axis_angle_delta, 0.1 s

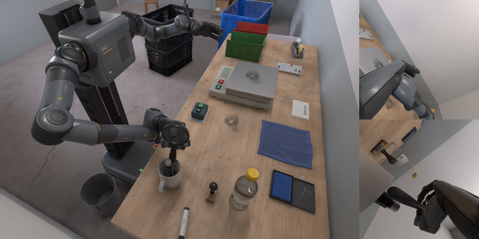R 575 -332 199, 32 -89 32, 91 38 16, 2, tips 16 32 107, 25 56 109, 6 45 63, -14 43 56. L 494 202 341, 42 -89 15, -90 -41 12, 96, tips 17 13 122, 29 -106 124, 6 -107 125, -18 -107 121. Camera 746 -636 696, -30 61 -73, 91 41 -3

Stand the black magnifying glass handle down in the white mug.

right position: 0.1 -0.1 -2.0; rotation: -0.41 -0.23 -0.89 1.4; gripper: 0.0; thumb: 0.8 2.2 -1.3; index: -0.2 -2.1 -1.6; middle: 0.0 0.0 0.0; ring: 0.0 0.0 0.0
left position: 0.0 0.0 0.0; rotation: -0.66 -0.74 -0.14 0.1
